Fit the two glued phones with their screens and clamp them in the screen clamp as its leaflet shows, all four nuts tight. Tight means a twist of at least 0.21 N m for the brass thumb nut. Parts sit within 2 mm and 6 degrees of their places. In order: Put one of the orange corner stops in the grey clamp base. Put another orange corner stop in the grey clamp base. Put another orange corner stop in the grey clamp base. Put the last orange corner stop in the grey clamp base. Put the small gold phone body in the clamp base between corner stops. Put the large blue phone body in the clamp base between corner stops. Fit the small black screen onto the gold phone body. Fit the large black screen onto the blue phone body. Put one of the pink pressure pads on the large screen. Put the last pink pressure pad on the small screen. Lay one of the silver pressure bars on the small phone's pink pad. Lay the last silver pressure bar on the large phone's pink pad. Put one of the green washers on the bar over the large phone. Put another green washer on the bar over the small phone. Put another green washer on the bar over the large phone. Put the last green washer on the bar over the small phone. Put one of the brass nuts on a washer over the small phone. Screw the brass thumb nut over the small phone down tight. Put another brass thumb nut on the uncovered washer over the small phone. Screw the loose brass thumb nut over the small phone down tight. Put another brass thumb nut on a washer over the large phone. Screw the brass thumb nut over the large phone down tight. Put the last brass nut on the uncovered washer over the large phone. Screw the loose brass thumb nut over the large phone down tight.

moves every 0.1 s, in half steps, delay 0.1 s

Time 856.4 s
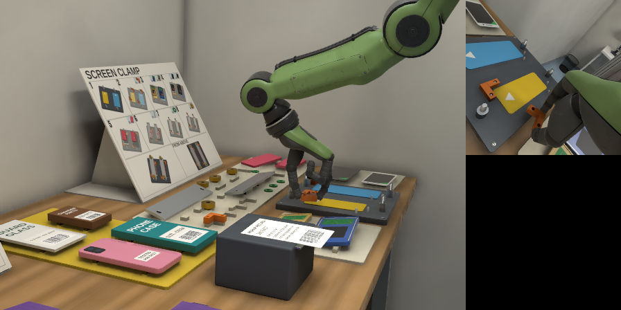C511 R544576530501600501600499498016t515525624i515566625m507545563r490543556e578496506

B500500425
B500500433
R500500500 B500500441
B500500452
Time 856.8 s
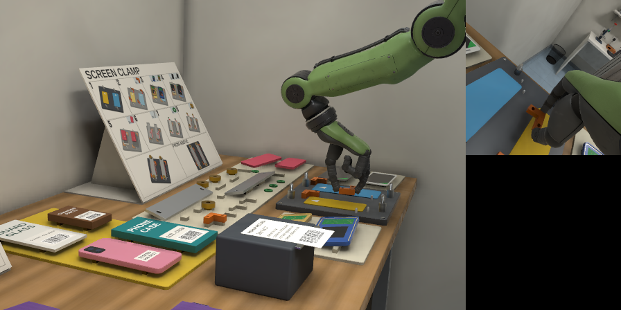C511 R565576544501600501597500477016t515525624i515566625m507545563r490543556e593496513

B500500463
B500500476
R498498499 B500500488
hold
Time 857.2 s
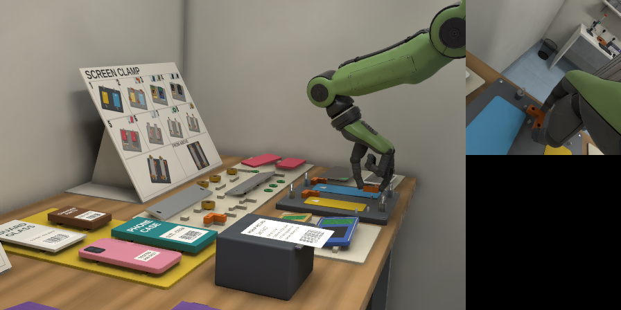C511 R577576550501600500594500466016t515525624i515566625m507545563r490543556e602496516

R498500499
hold
hold
R507508503
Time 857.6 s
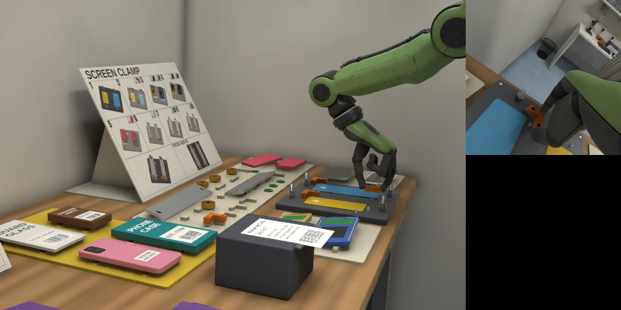C511 R578576550501600500594500466016t515525624i515566625m507545563r490543556e602496516

R515516505501500498500
R513520504499502497500
R506518501
R500514500
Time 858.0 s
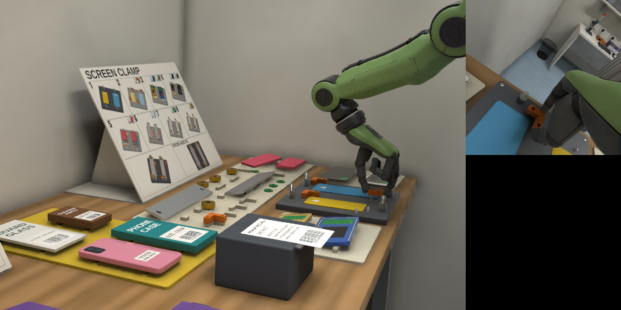C511 R580578550502600500594499465016t515525624i515566625m507545563r490543556e601495517

R498508499
R500504500
R500502500
hold
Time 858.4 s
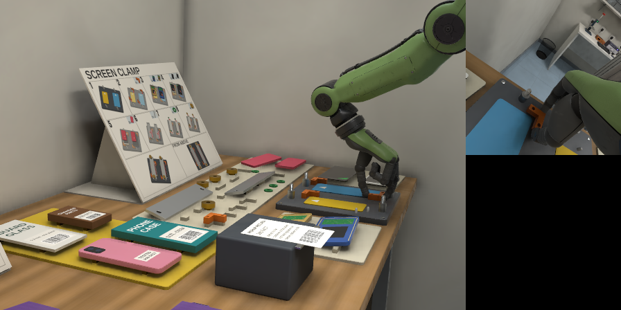C511 R580580550502600500594498465016t515525624i515566625m507545563r490543556e599494518

hold
Rt500510498i501490498
Rt500504499i500496499
Rt500499500i500501500
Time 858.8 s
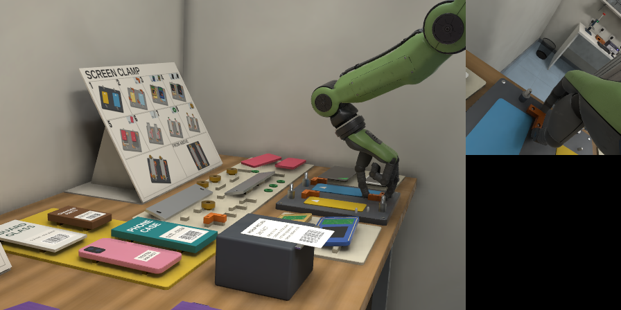C511 R580581550502600500594498465016t515525624i515567625m507545563r490543556e599494518

Rt500498500i500502500
Rt500497500i500503500
Rt500496500i500504500
Rt500496500i500505500m500499505r500498504
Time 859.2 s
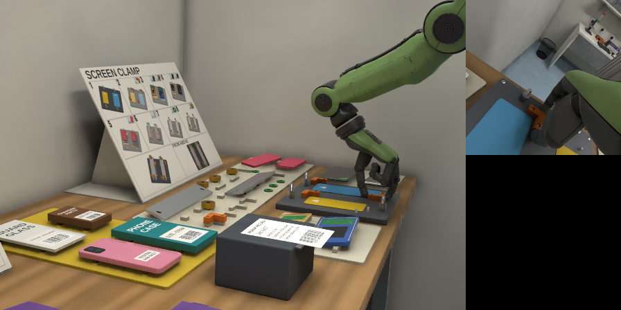C511 R580581550502600500594498465020t515522624i515570626m507545563r490543556e599494518

Rt500498500m500499506r500499505
Rm499500506r500499505
Rm499500506r500499506
Rm500499505
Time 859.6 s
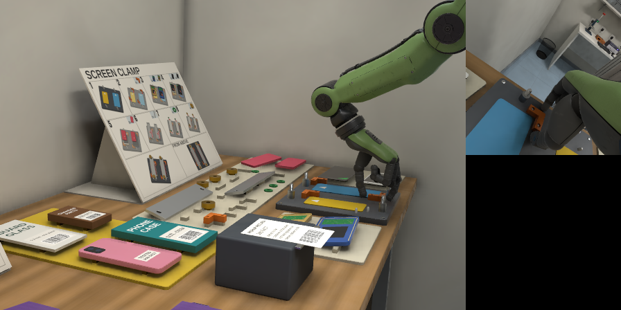C511 R580581550502600500594498465025t515519624i515574626m506544569r490542561e599494518

Rm500499504r500499504
Rm500500502
hold
hold
R498474508498494499500t500499500i500501500
